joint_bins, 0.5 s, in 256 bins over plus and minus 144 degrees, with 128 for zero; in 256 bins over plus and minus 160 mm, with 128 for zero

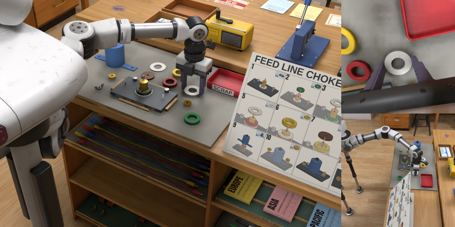R joints -35 98 98 74 80 85 -44, 856 -18 30, 0 0 -100, 11 -99 1, 56. Torso joints 475. Base. Camera -223 -704 929, 64 46 -62, 59 -80 2

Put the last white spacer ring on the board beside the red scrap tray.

128 128 128 128 128 128 128 170 128 128 128 128
